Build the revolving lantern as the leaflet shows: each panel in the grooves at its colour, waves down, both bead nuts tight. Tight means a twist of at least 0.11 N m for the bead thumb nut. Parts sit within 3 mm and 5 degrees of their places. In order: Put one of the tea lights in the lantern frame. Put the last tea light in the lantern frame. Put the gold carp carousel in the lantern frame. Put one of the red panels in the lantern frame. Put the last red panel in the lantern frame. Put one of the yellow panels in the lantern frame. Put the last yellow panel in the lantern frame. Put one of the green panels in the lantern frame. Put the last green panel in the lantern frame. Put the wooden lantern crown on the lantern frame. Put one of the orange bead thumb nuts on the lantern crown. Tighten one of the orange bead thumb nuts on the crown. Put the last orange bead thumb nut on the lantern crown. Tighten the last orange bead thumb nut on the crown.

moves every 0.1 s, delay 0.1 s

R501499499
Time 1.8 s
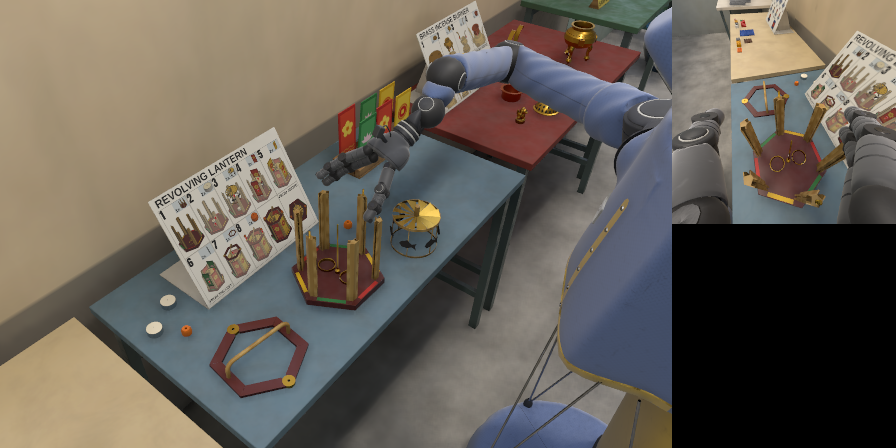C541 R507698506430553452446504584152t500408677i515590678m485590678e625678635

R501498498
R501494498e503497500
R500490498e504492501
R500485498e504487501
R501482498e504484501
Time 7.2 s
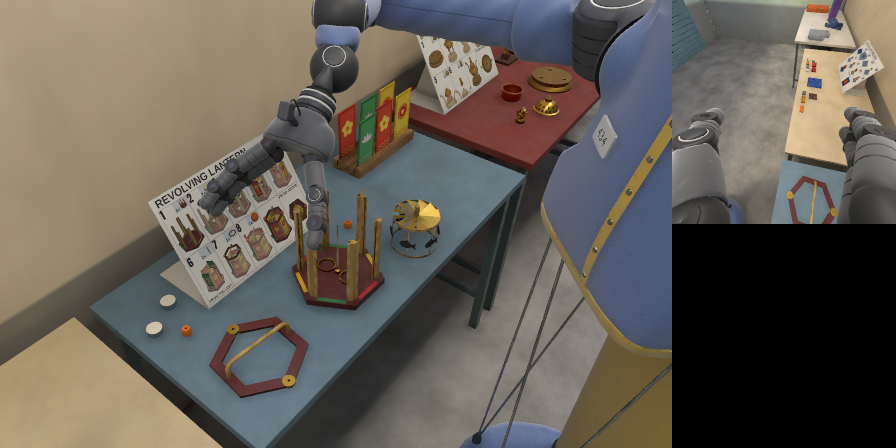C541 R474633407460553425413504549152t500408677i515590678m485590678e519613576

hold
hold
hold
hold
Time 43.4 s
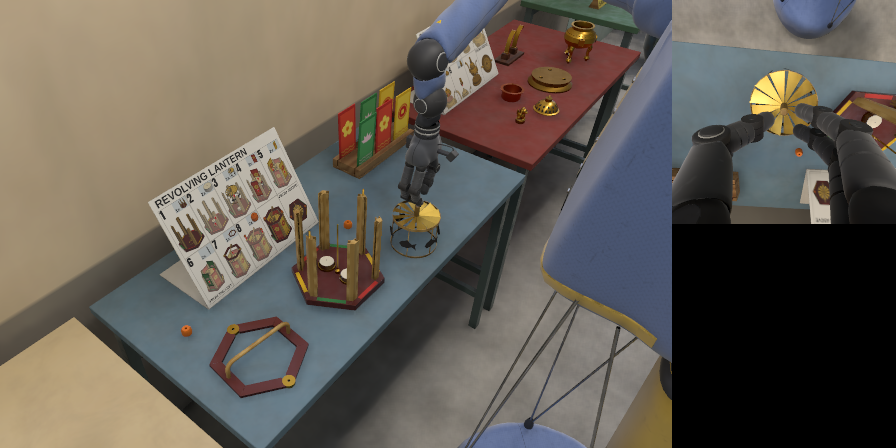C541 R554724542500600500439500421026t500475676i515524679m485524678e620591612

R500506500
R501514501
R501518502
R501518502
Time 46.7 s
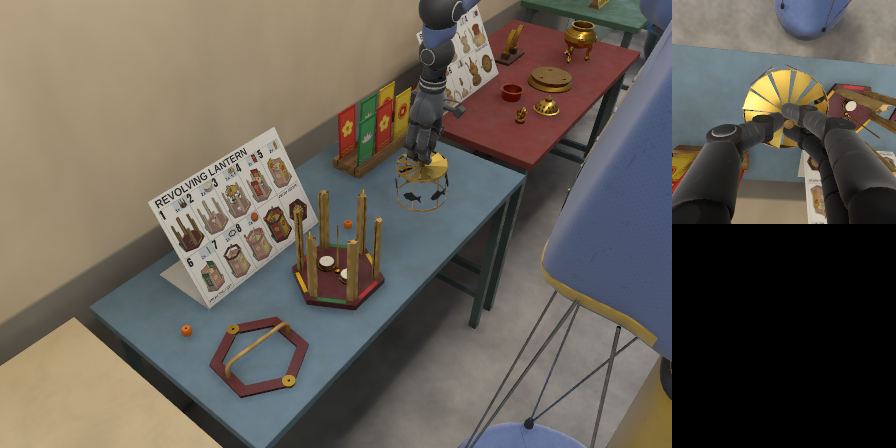C541 R553690543499600500439500421000t500490675i515506677m485510678e627566611

R478453485500496499500e486467488
R471460480500495499500e475459480
R465467477500495499500e468462476
R461475474500494500500t500505498e465476477
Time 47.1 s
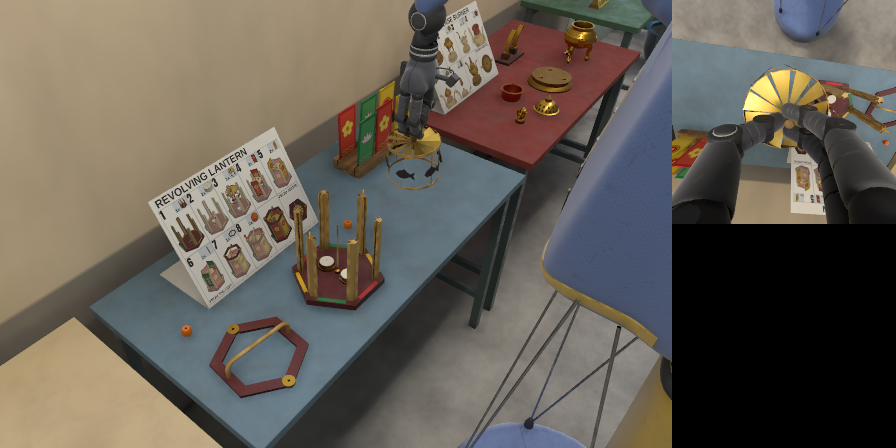C541 R543671536500600500444500417000t500490676i515506677m485509678e616549603

R458483472500493500500t500503499i500498500m500496499e461488478
R457489471500492500500e458494477
R457493471500493501500m500496498e459498476
R457496471500493501500i500498499e460500475
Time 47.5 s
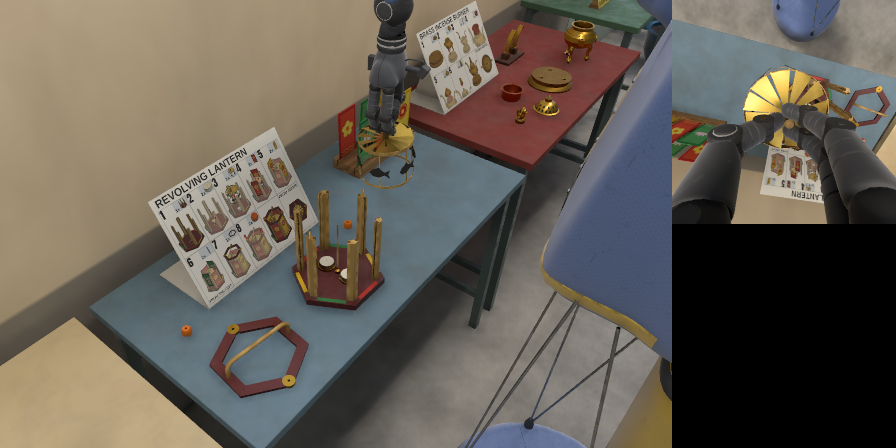C541 R524665524501600500453500411000t500490676i515506677m485509678e597544591

R458500471500493501500t500505498m500495498e460503474
R460512472500493501500t500504499m500496499e461511477
R466525476500494501500t500505498i500498499m500496498e464519480
R477537484500496501500i500497499m500495498e472527488
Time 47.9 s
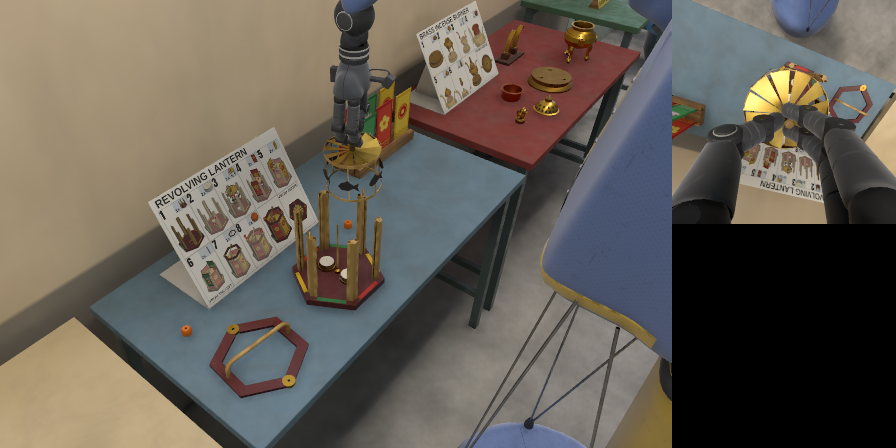C541 R506668512501600500463500407000t500490676i515506677m485509678e579547580

R488544491500498501500t500506497i500496498m500494497e480531496
R497543497e487531501
R501540499e492529503
R502538499m500495498e494529504
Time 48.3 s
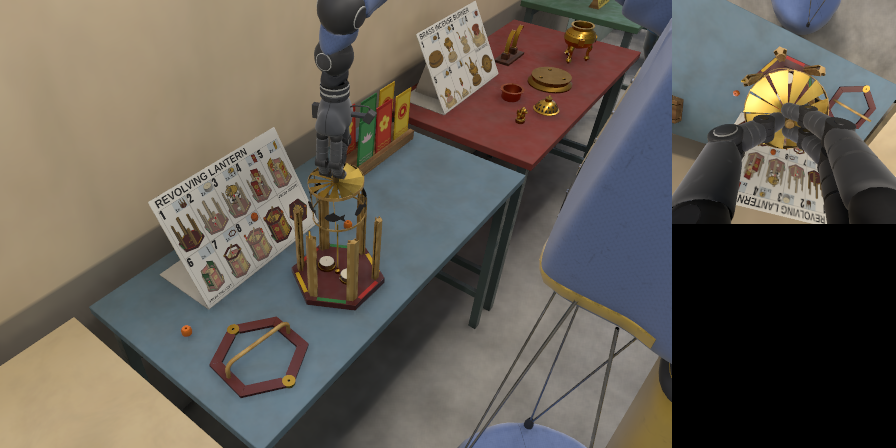C541 R500687509501600500466500406000t500491675i515506677m485508677e571560578

R501536498e494527503
R500529498e495520501
R501521498
R501513498
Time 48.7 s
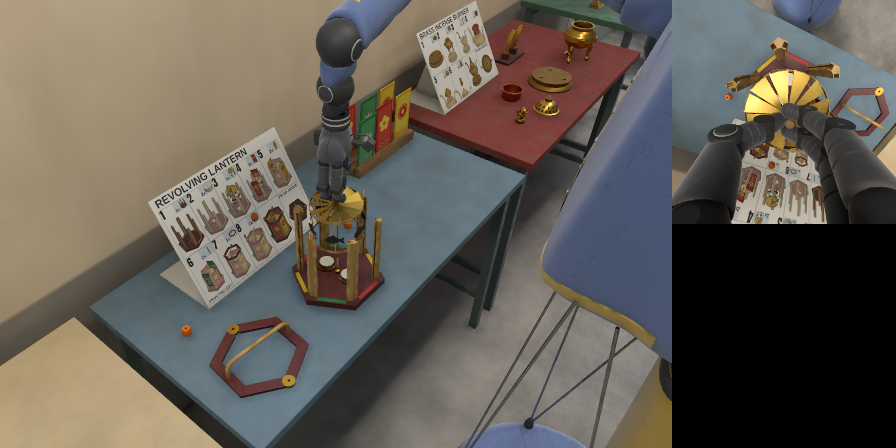C541 R501702509501600500466500406000t500491675i515505677m485507677e568569578

R501508499
R500505499
R500503499
hold
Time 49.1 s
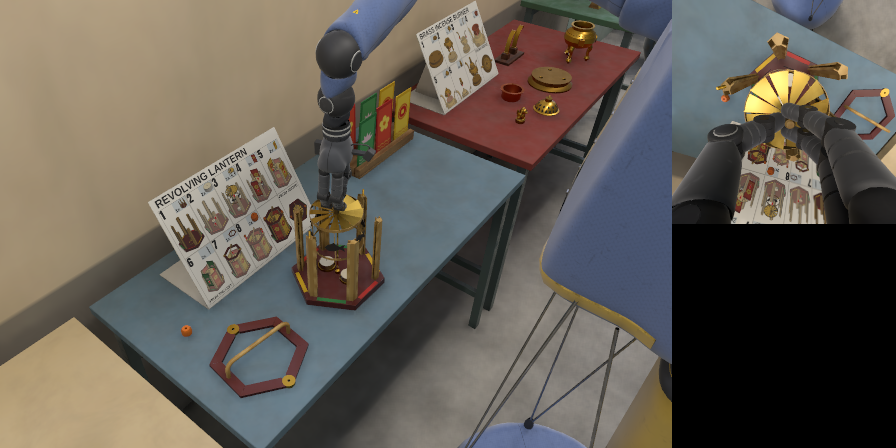C541 R501706509500600500466500406000t500491675i515505677m485507677e568571578

hold
hold
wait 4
R501500499499500501500
R502502499498500502500
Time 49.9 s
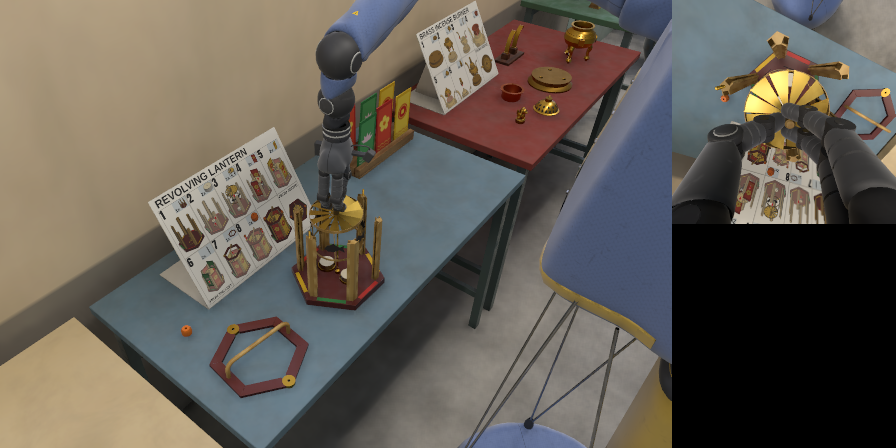C541 R501706509500600499465499406000t500491675i515505677m485507677e569571579

R503504499497500502500
R503504499496500502500
R502504499497500502500
R501504499
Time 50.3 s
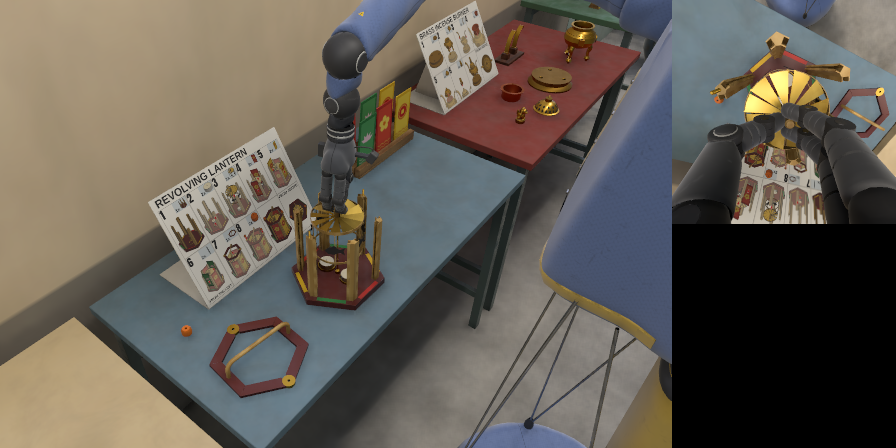C541 R502708509497600494466494406000t500491675i515505677m485507677e573575583

R501504498
R500504498
R500504499
R500504499
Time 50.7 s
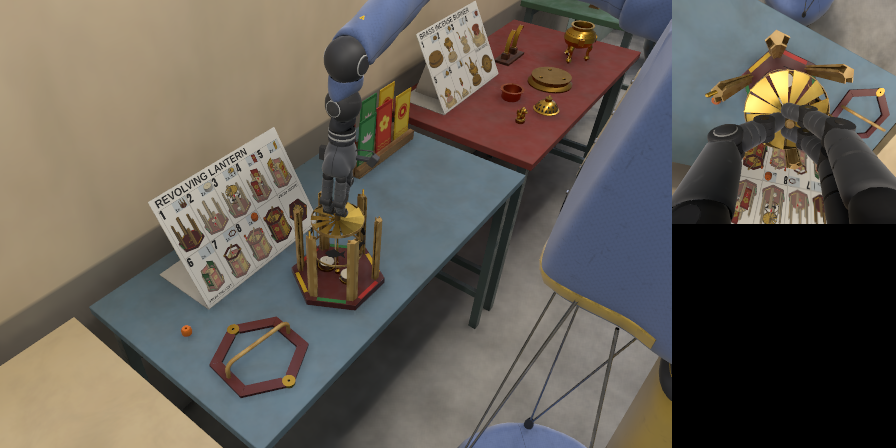C541 R502711509497600494466494406000t500491675i515505677m485507677e572576583

R501504499
R501504498
R500504498
R500504498
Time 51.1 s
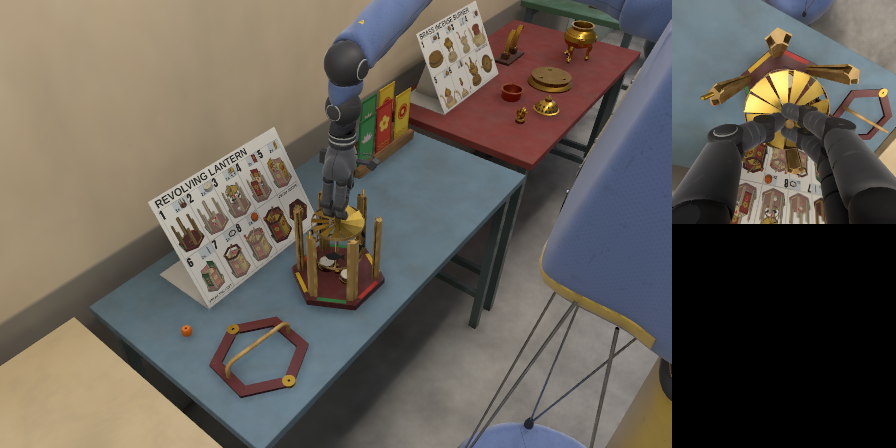C541 R502713509496600494466493406000t500491675i515505677m485507677e572578583

R500503499
R500503499
R501504498
R501504498
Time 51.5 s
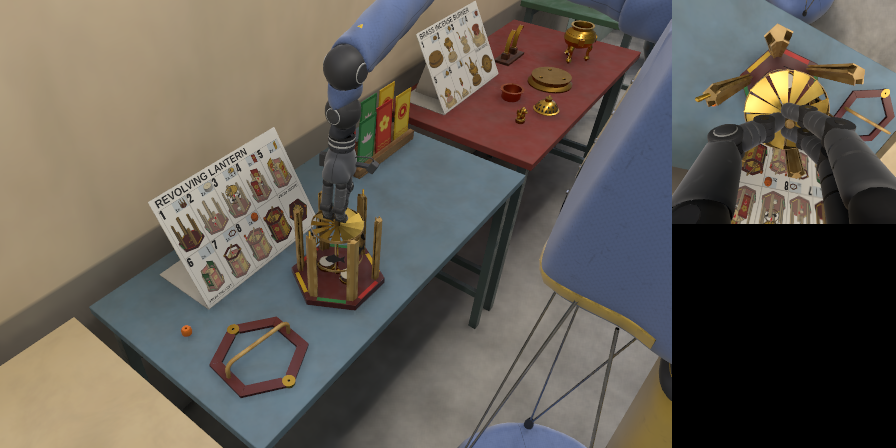C541 R502715509497600494466493406000t500491675i515505677m485507677e572580583

R500504499e500504501
R500504499e500503501
R500503498e500503501
Re501502501
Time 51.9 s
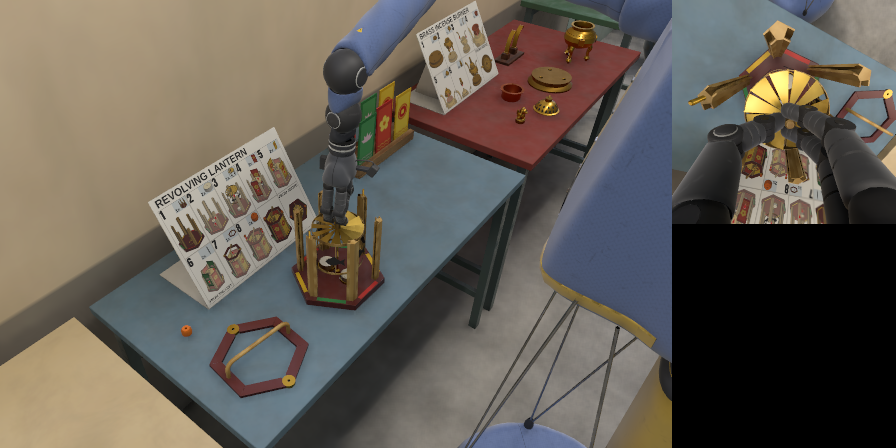C541 R502717509496600494466493406000t500491675i515505677m485506677e571581583

R500498499
R500498499500500500500
hold
hold
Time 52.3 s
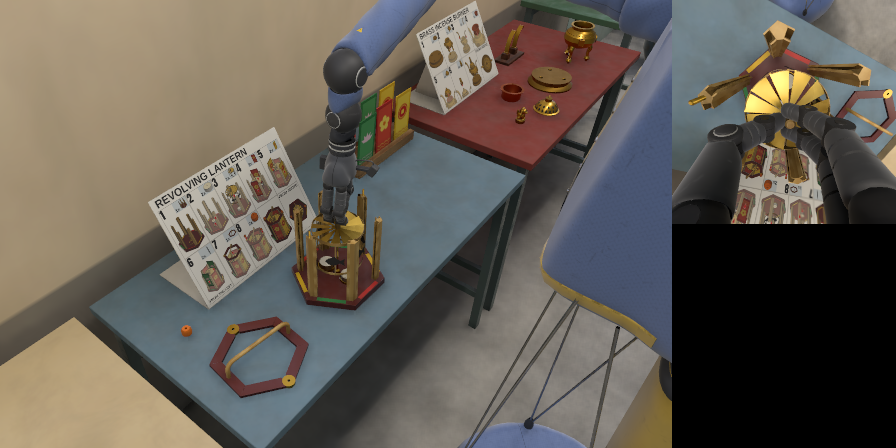C541 R502717509496600494466493406000t500491675i515505677m485506677e572581583

hold
hold
R500499498t500504498i500498499m500498499
Rt500497500i500505500m500504500
Rt500490501i500512501m500512501
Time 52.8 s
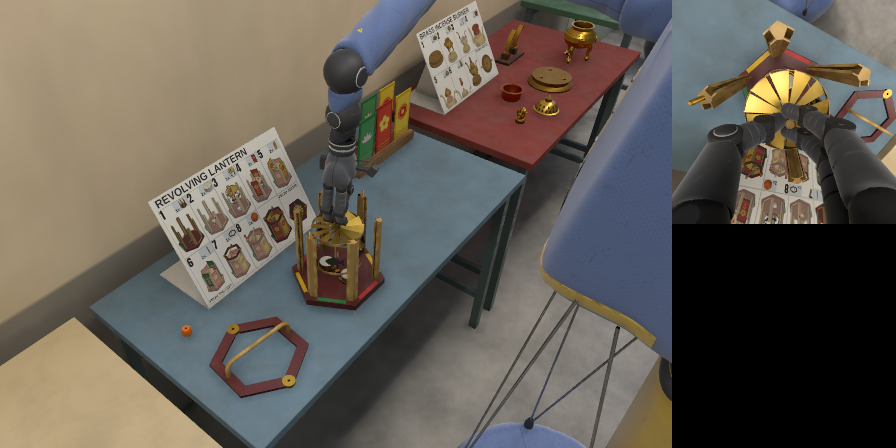C541 R502717509496600494466493406000t500491675i515506677m485507677e571581583

Rt500487501i500515501m500514501
Ri500515502m500514502
Rt500495501i500514502m500513502
hold
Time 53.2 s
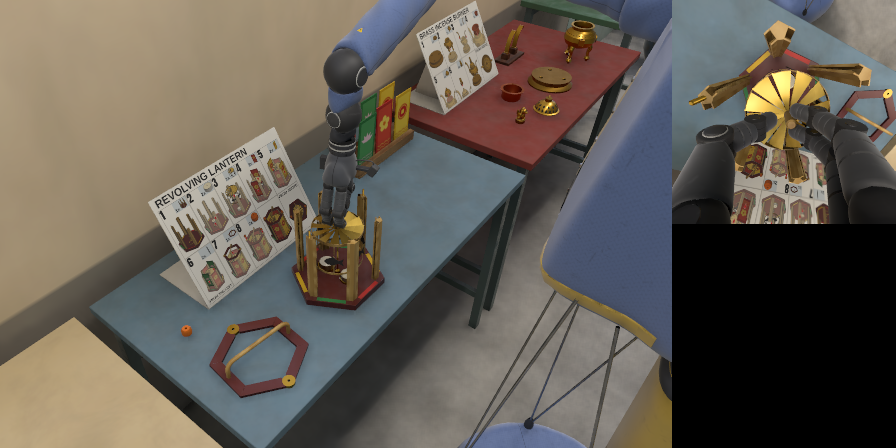C541 R502717509496600494466493406020t500478676i515521678m485521678e571581583

Ri500501500m500501500
Ri500497500m500497500
hold
hold
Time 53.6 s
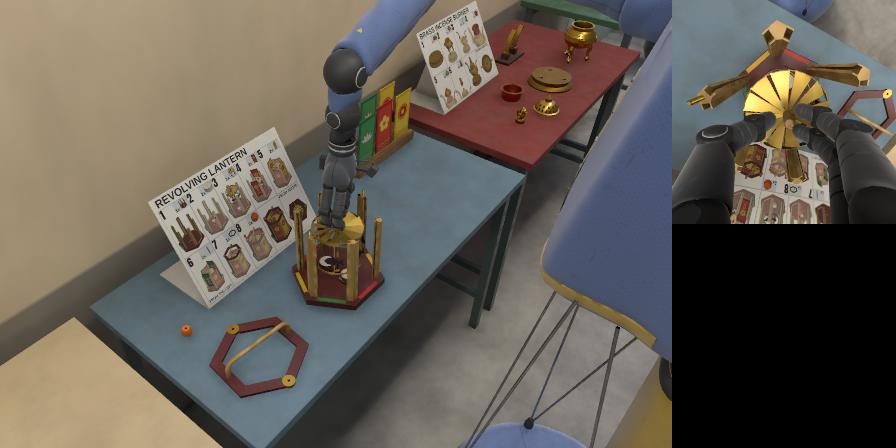C541 R502717509496600494466493406021t500478677i515522678m485522678e571581583

hold
hold
R500490499
R500480499
R501469499
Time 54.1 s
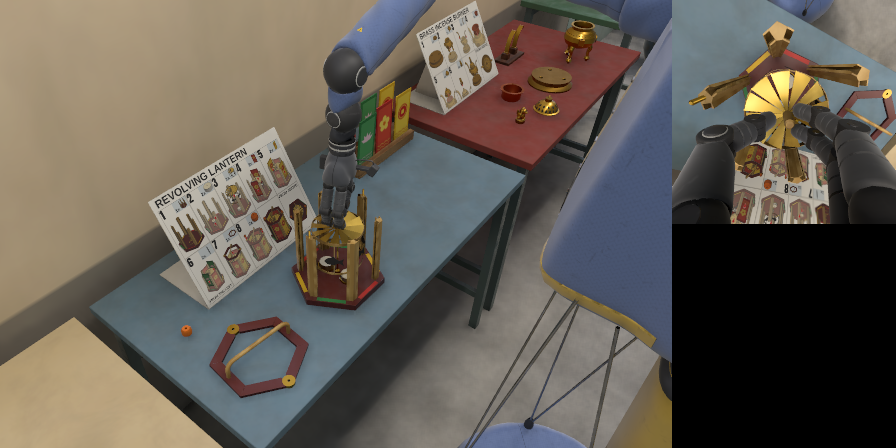C541 R502714509496600494466493406020t500478677i515521678m485521678e572578584

R502461500500499500500
R503457509500497500500e514471506
R505460520500495499500e520471510
R509475533500491499500e526479515
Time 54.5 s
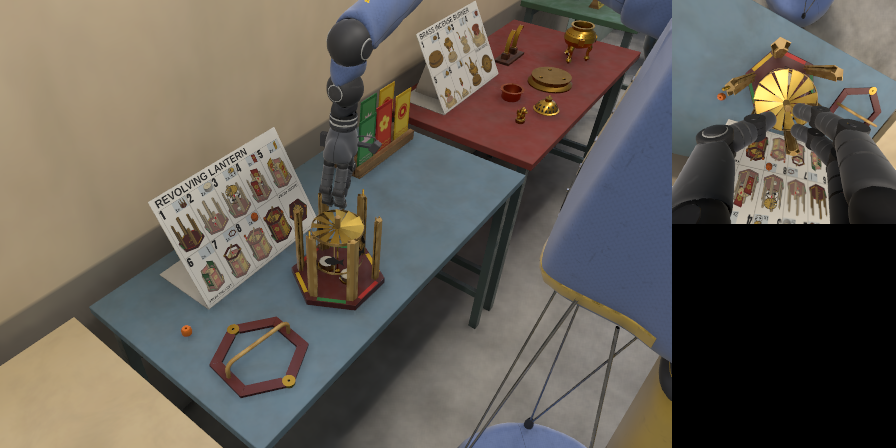C541 R503697512496600494469493405020t500478677i515521678m485521678e579566587

R512491544500488499500
R512500549501488499500
R512503550501488500500t500501500m500499500
R513504549501487500500i500499500e528497517
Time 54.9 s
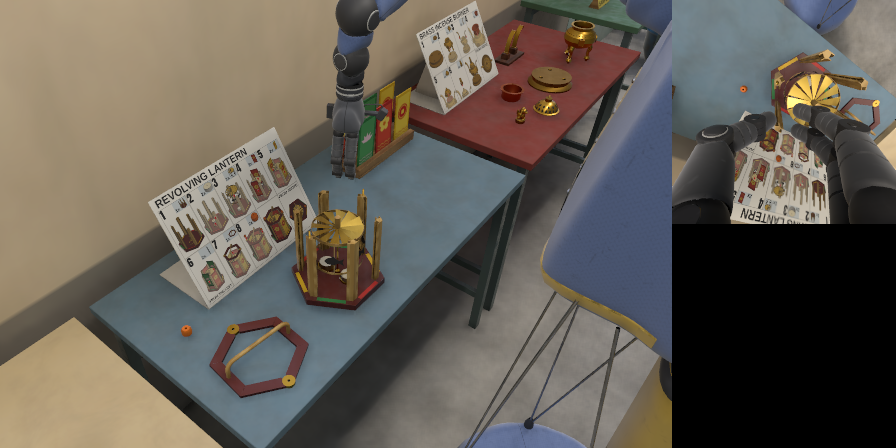C541 R508694533498600494486494401020t500478677i515521678m485521678e593563596

R514503547501487500500e526495514
R513503547501488499500e524497513
R513503548501488499500t500501500e523499512
R513503549501487500500i500499500m500499500e523499511
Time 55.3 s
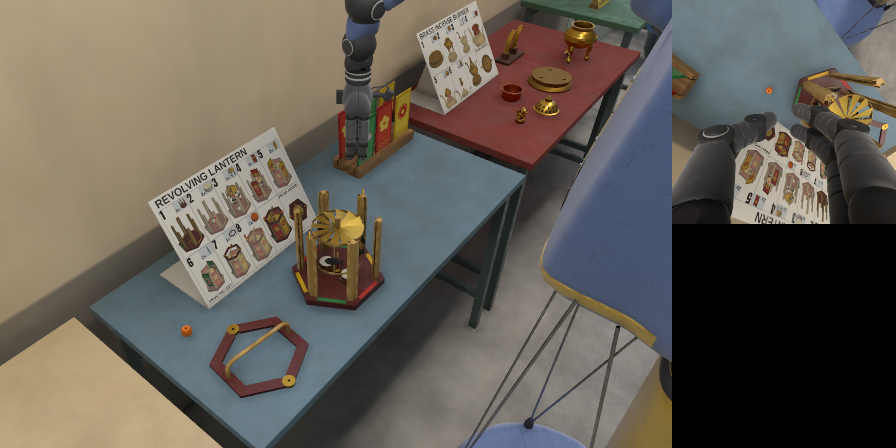C541 R514696555499600494505494400018t500479677i515520678m485520678e604561601

R513503549501487500500e522499510
R513503549500488500500e519499508
R513503548500488500500i500499500m500499500e520506510
R513503548501488500500e521518513
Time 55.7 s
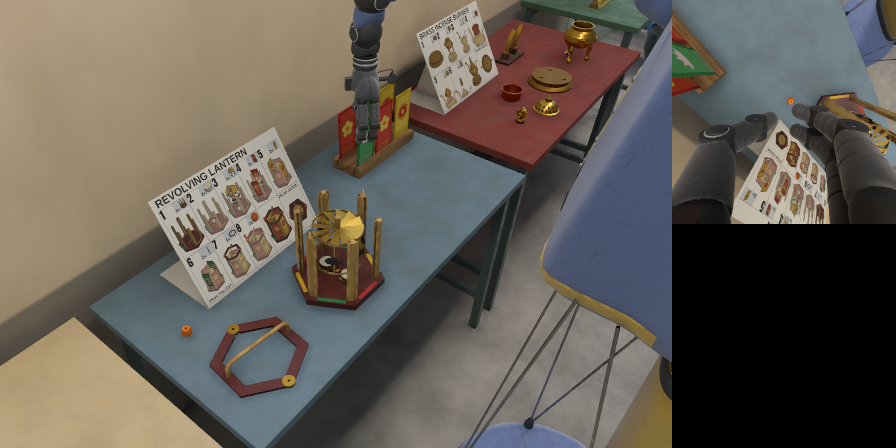C541 R519698577501600493525493403017t500480677i515519678m485519678e614560606

R513504549501487499500e518521512
R513503548501487499500
R513503548501488500500t500501500m500499500e512509506
R512503548501488500500i500499500e510509505
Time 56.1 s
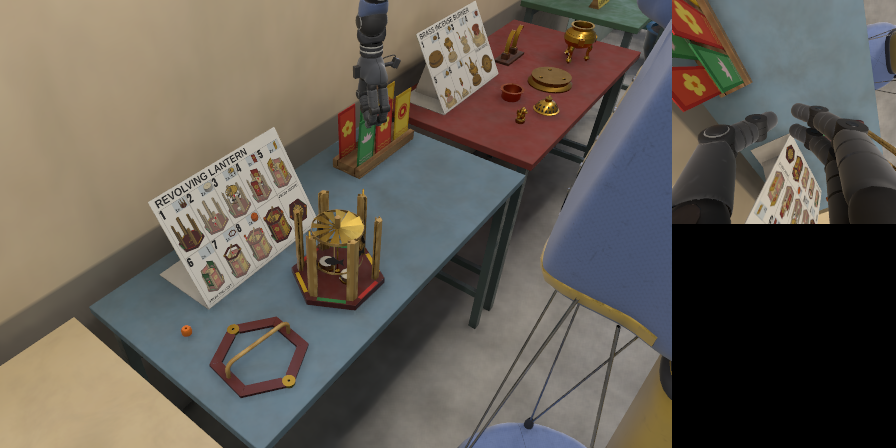C541 R525700600503600494543493410016t500480677i515519678m485518678e622566610

R513503548501487500500e510515506
R513502548501487500500e509517506
R514503549500488500500
R513504549500488500500
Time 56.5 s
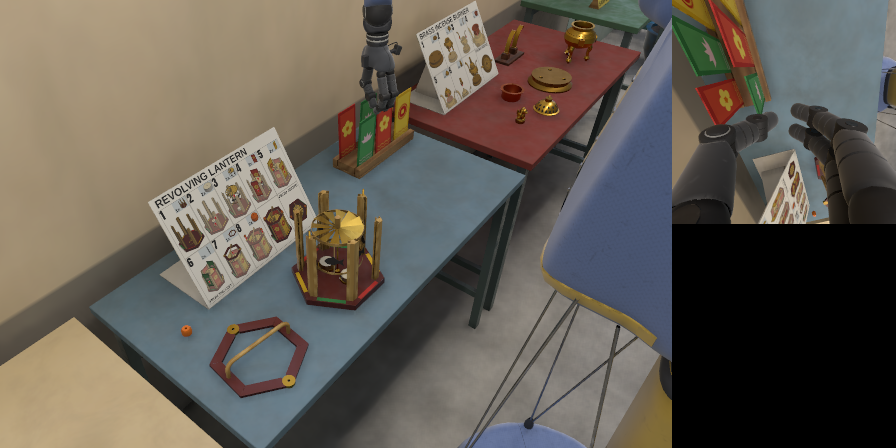C541 R531702622504600494560492420014t500481677i515518678m485518678e627571613

R512503547501488500500e497511501
R512503543501488500500e495515501
R511505538501490500500e492514500
R508509526501493500500e490512499
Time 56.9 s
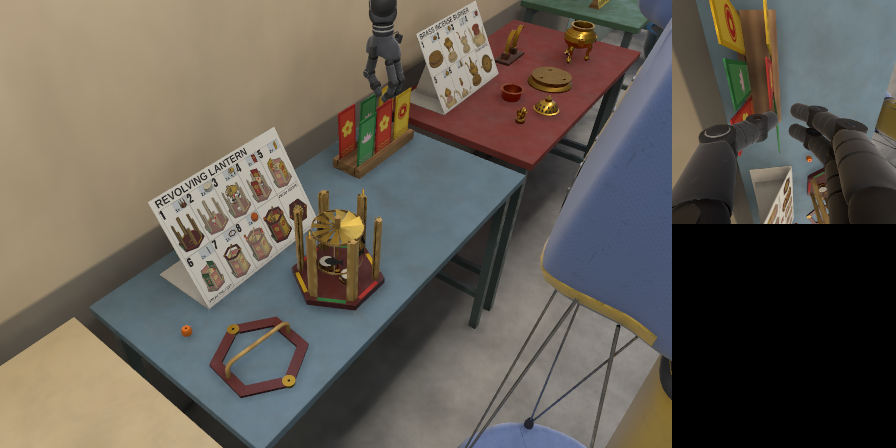C541 R536704643505600493574492433014t500481677i515518678m485518678e627575613

R504511513501496500500e490513499
R501510504
R500507500
R501504499501500500500
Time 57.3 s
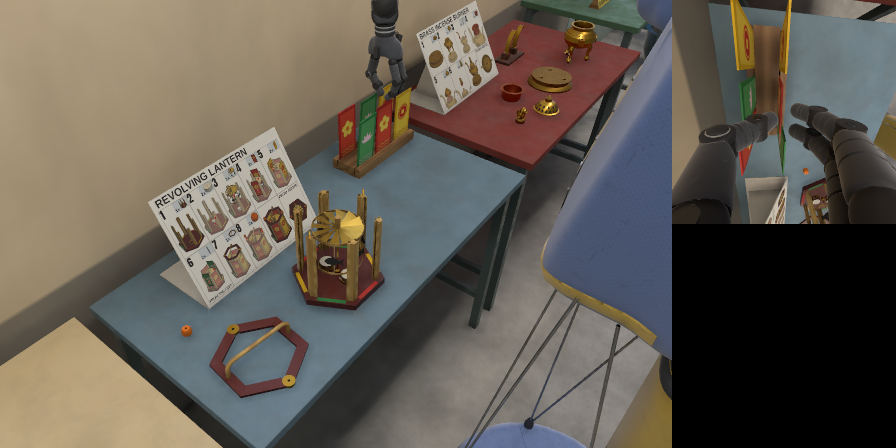C541 R538710649506600494577492437014t500481677i515518678m485518678e625578613

R501501499
R500499498
hold
hold
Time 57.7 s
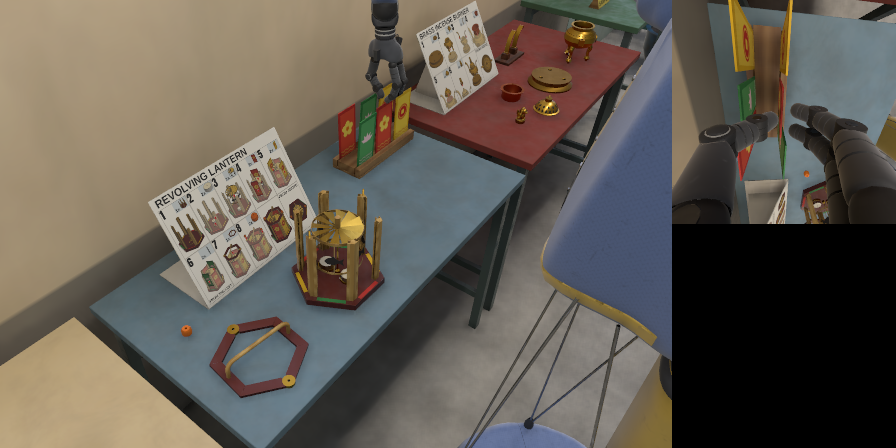C541 R538711649506600494577492437014t500481677i515518678m485518678e625578613

hold
hold
R500504499500499500500
R499511499
R499513499
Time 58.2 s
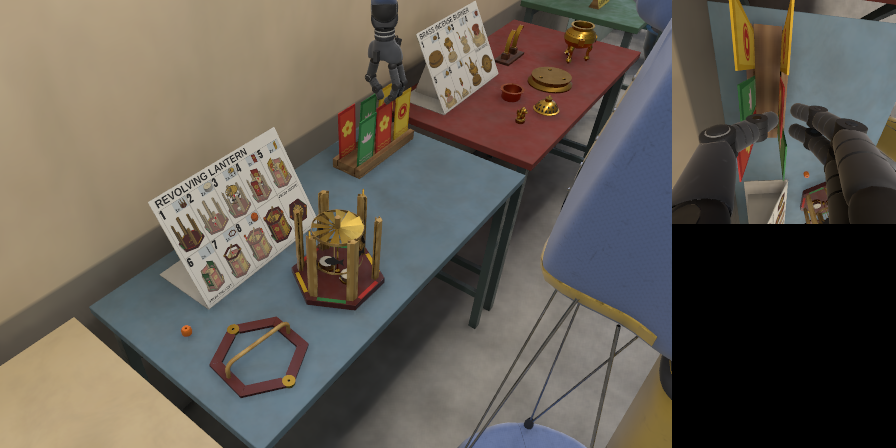C541 R538713649506600494578492437014t500481677i515518678m485518678e624580613

R500511499501500500500e493517499
R501510498e498519501
R501508498e497518500
R501504498
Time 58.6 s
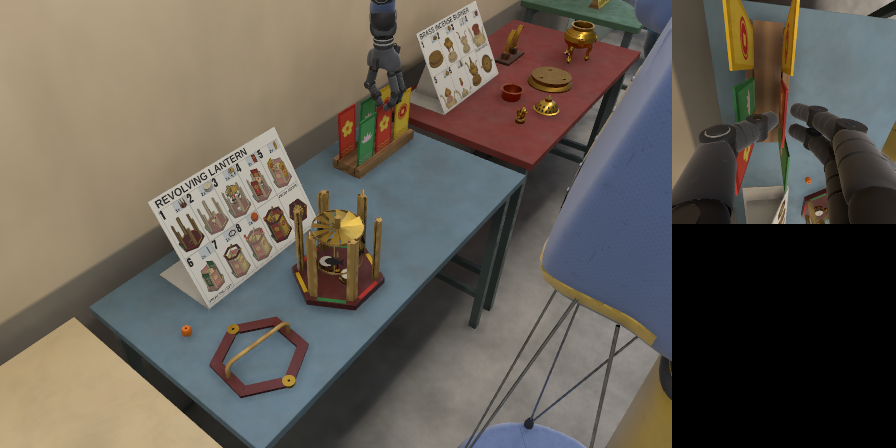C541 R538719650506600495578492437014t500481677i515518678m485518678e624585613

hold
hold
Rt500505500i500496500m500496500
Ri500495500m500495500
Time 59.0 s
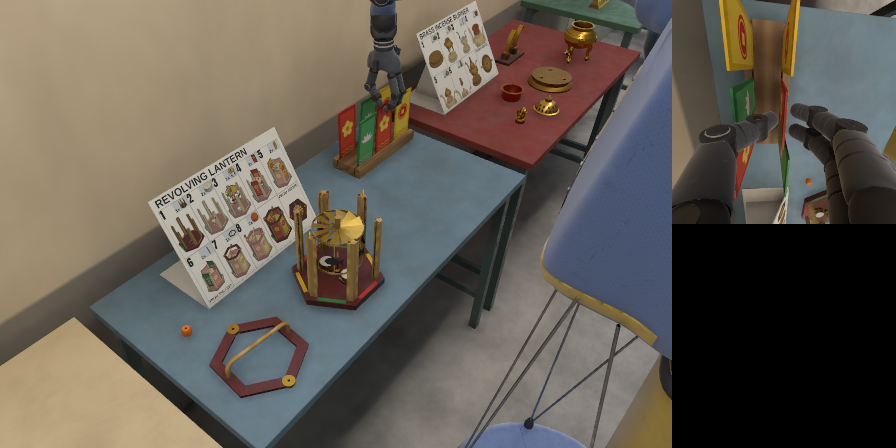C541 R538719649506600495578492437013t500482677i515517678m485517678e624586613

Rt500505500m500495500
Rt500505500i500495500m500495500
Rt500505500i500495500m500495500
Rt500505500i500495500m500495500
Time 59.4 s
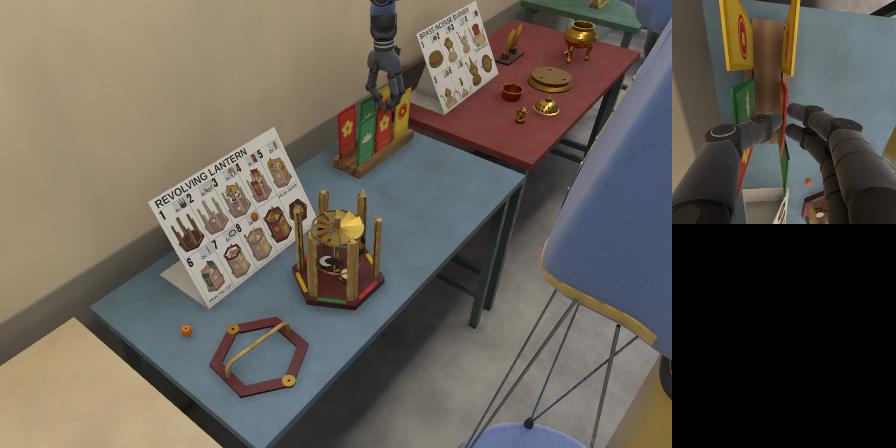C541 R538719650506600495578492437001t500488677i515512678m485511678e624586613

Rt500501500i500499500m500499500
Rt500504497i500497498m500497498
Rt500508496i500495497m500494497
Rt500510495i500493497m500492497
R500497499m500493497
R500489499
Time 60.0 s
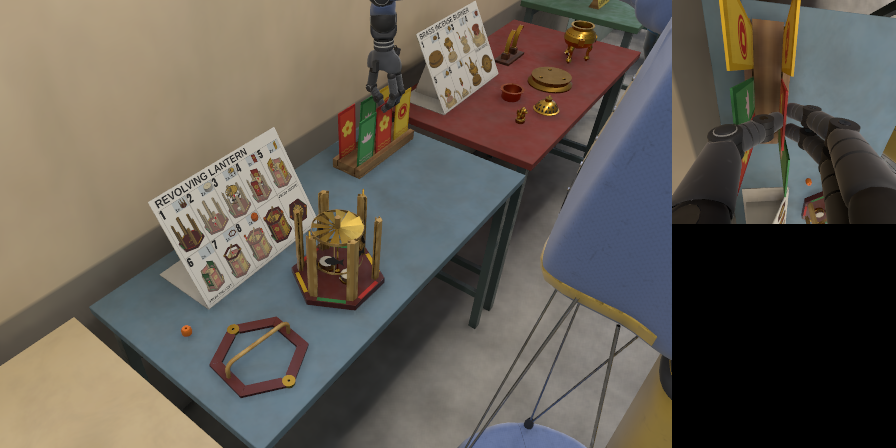C541 R538719650506600495578492437000t500489676i515510678m485510678e624586613

R500479498
R501467498
R501457498
R500450498
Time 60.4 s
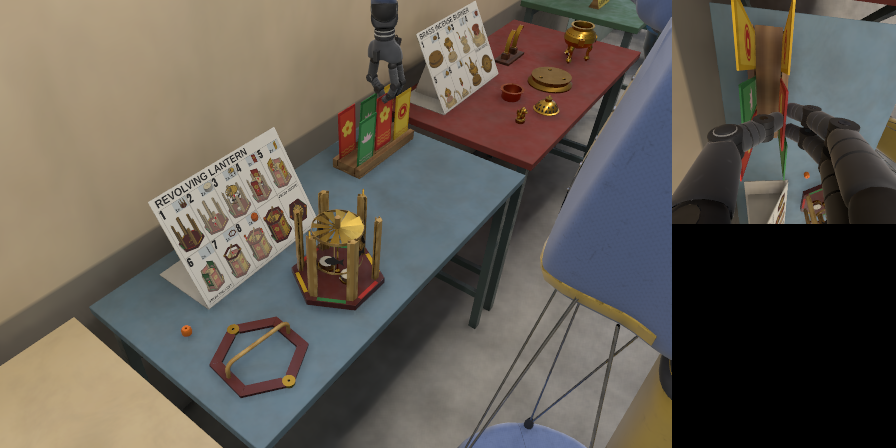C541 R538706650506600495578493437000t500489676i515510678m485510678e628579614

R500447498
R500445499
R500446499e496473494
R499446497e492466491
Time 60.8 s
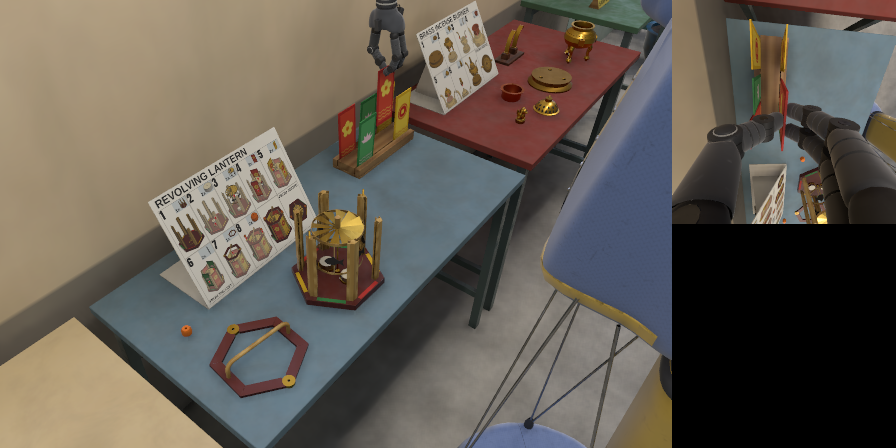C541 R538683650505600495578493437000t500489676i515510678m485510678e631566613

R498446495e491464489
R495449486e492470490
R491456475e491472489
R486471463499499500500e488476489
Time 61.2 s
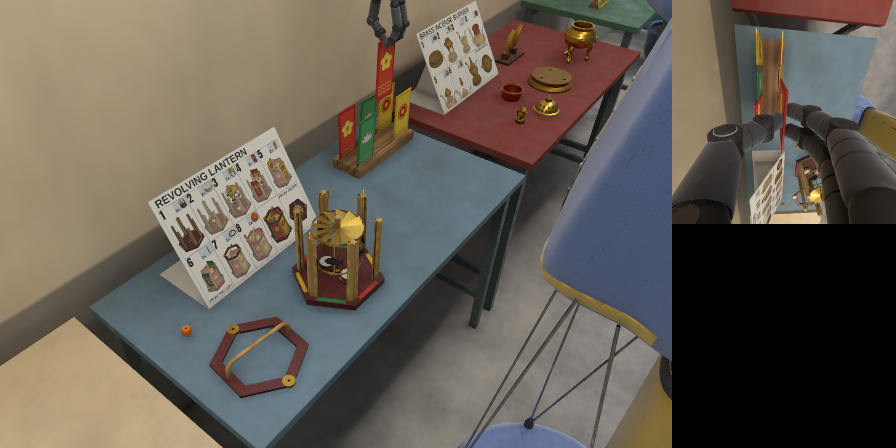C541 R535661644506600496578493437000t500489676i515510678m485510678e631550608

R482485454e488487492
R481495451498500500500e488496495
R480498450
R480499449
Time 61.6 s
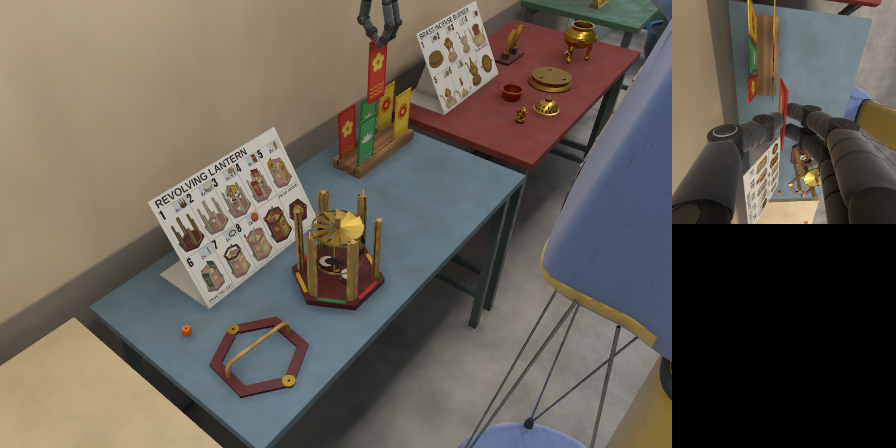C541 R527658623505600494578492438000t500489676i515510678m485510678e627545605

R480500449499500501500
R480499449498500501500
R480498449e482503495
R480498449499500501500e481501494
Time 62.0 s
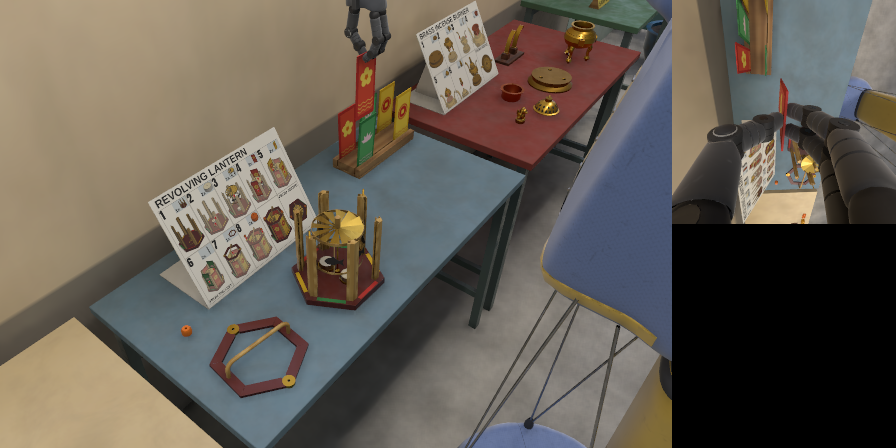C541 R518658601505600493578492438000t500489676i515510678m485510678e621545603

R480499449499500501500e481503494
R481499449498500501500e478496489
R481499450e477489485
R481498450e476493486
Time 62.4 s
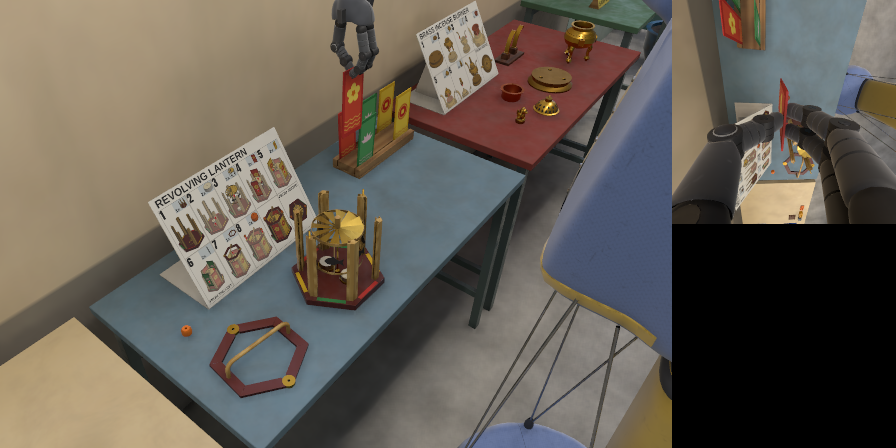C541 R509658580504600492578492438000t500489676i515510678m485510678e611542598

R480498449498500501500e476501489
R480499450e476504490
R481499450e475505489
R481499450499500501500e474505487
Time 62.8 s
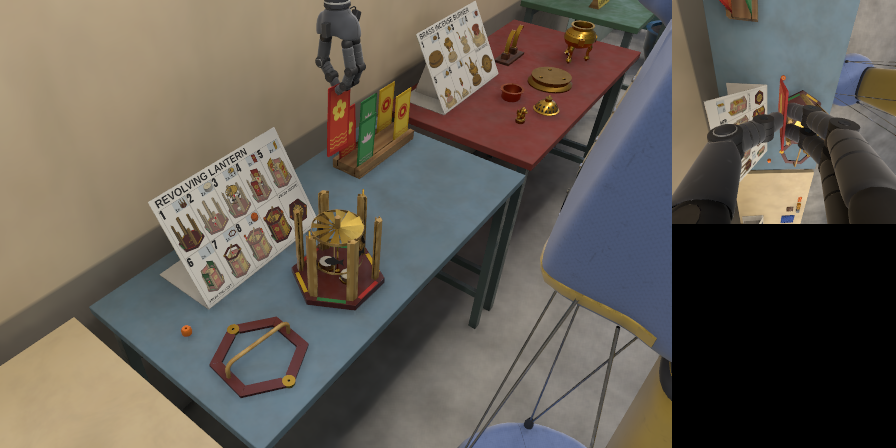C541 R500658557503600491578492438000t500489676i515510678m485510678e600541592

R480499449e474505486
R480498449499500501500e473506485
R481499450498500501500e473505484
R482499452
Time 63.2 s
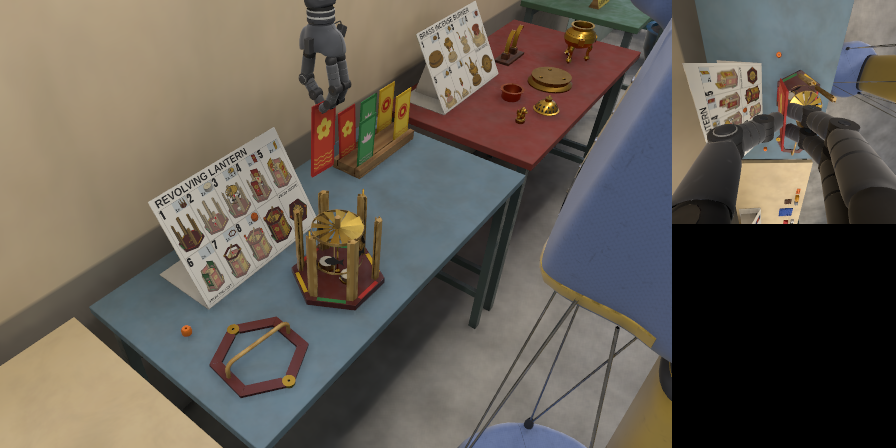C541 R491658536502599489578492438000t500489676i515510678m485510678e588542585

R484500457499500501500
R490507472
R495512486
R499511495
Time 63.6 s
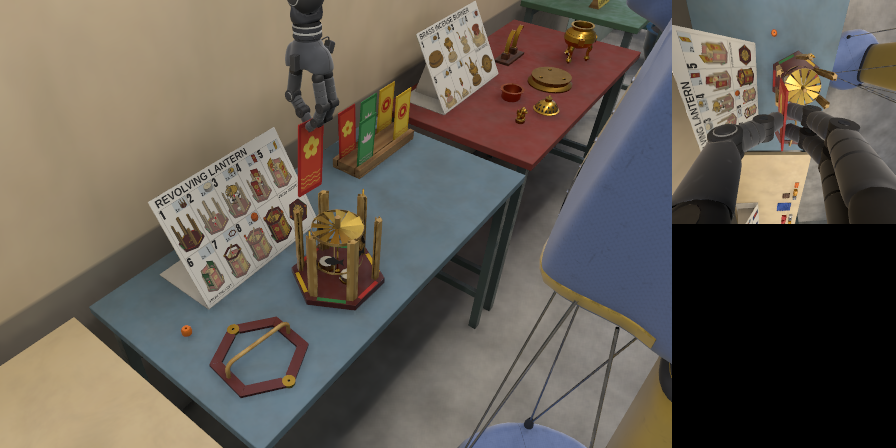C541 R486662523501599489578492438000t500489676i515510678m485510678e580545580

R500508499
R501505499
R500502498
R500500497
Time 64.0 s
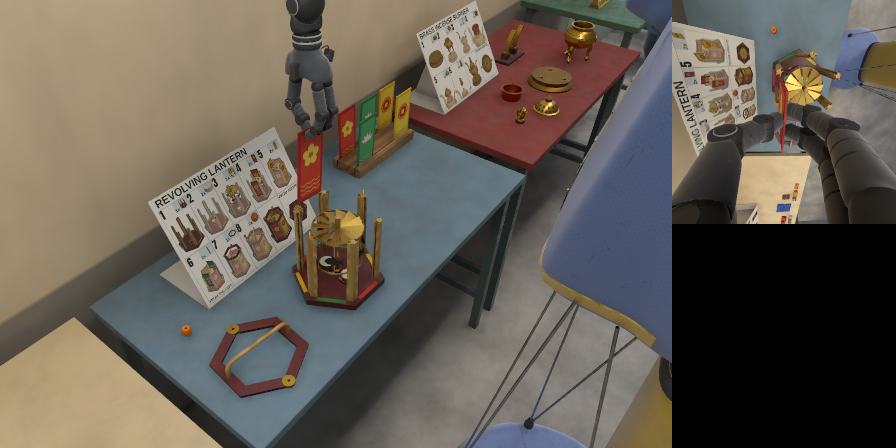C541 R486665523501599488578492438000t500489676i515510678m485510678e579547580

hold
hold
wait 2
Ri500493497
hold
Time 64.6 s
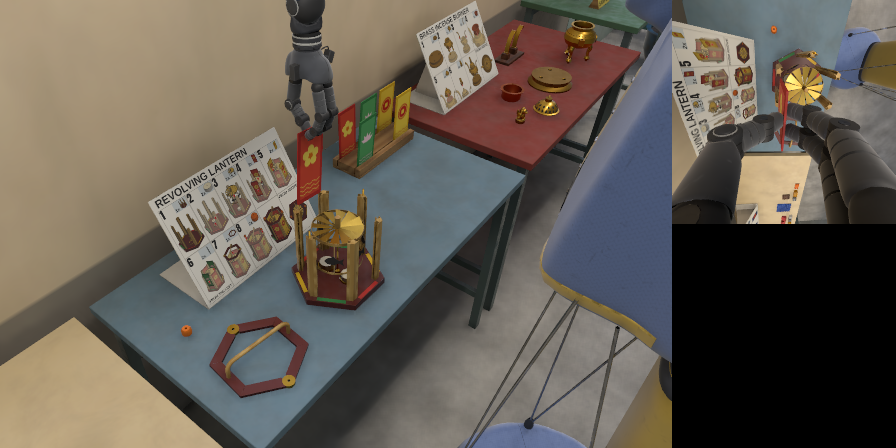C541 R486665523501599488578492438000t500489676i515510678m485510678e579547580

hold
R500500499
R501502500
R501504501501499501500
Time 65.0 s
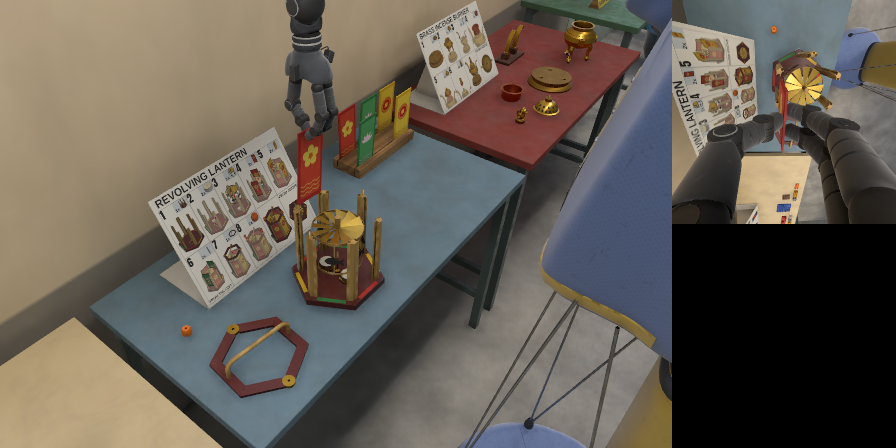C541 R486665523501599488578492438000t500489676i515510678m485510678e579548581

R501504501
R501504500
R500504499
R500504499
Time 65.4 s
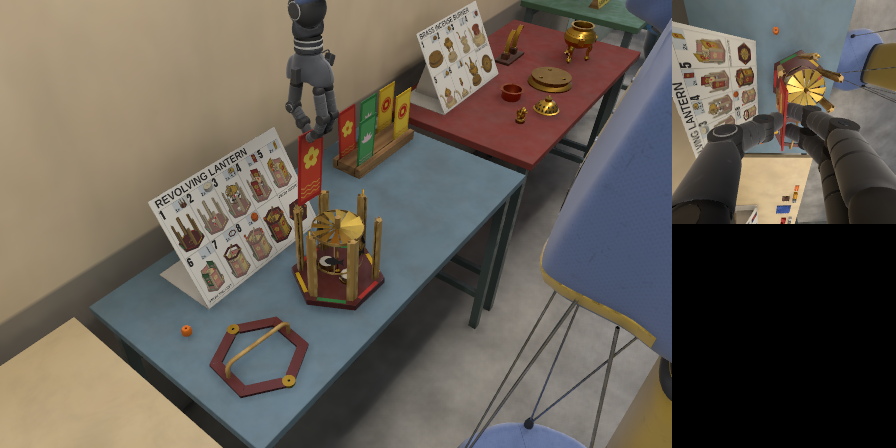C541 R486668524500599489579493439000t500489676i515510678m485510678e579549581

R502503501
R503502502
R502502500
R501504498501500500500
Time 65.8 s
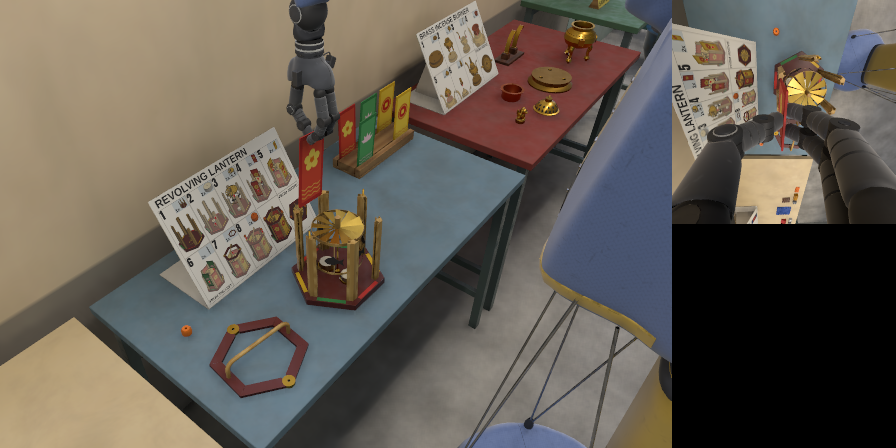C541 R487669525500599489579493439000t500489676i515510678m485510678e580550582

R499504496
R498504495501500499500
R498503496502500499500
R498503496502500499500
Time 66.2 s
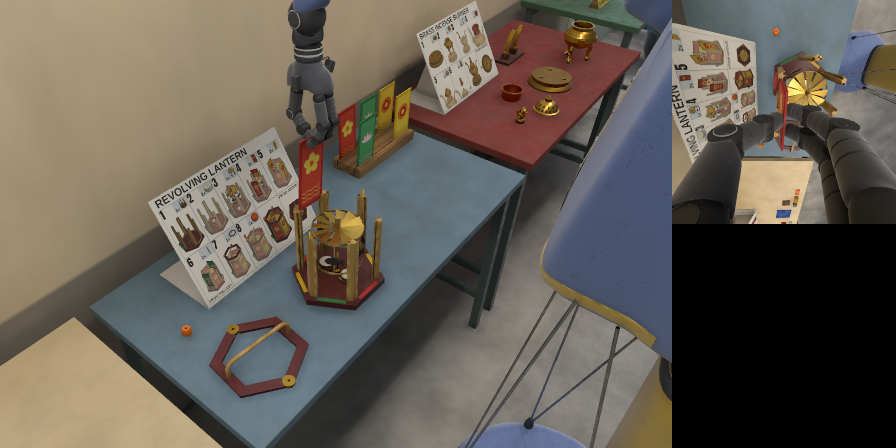C541 R486672524501600491579493439000t500489676i515510678m485510678e577551580

R498502496
hold
hold
R499506497502500499500
